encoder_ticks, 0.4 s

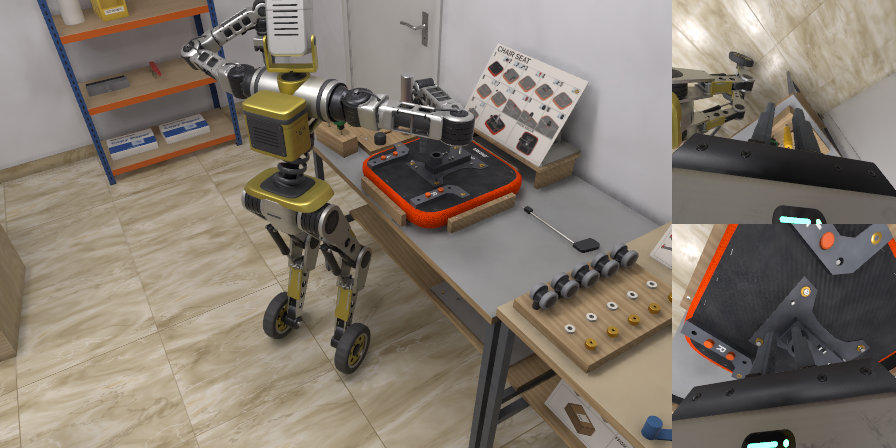R joints 102 91 -107 138 -94 87 112, 274 -324 170, 0 0 -100, 90 43 0, 23. L joints 97 78 -67 121 108 -115 -32, 317 331 332, 0 0 -100, 98 18 0, 26. Torso joints 394. Base. Camera -1185 -997 1127, 63 46 -62, 54 -84 -7
3212,3088,832,3622,981,3040,3319,23,3156,2937,1283,3429,3276,745,1679,26,394,0,0,2048

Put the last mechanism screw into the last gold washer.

3191,2812,842,3561,1008,2986,3527,23,3157,2936,1284,3428,3277,744,1679,26,393,0,0,2048
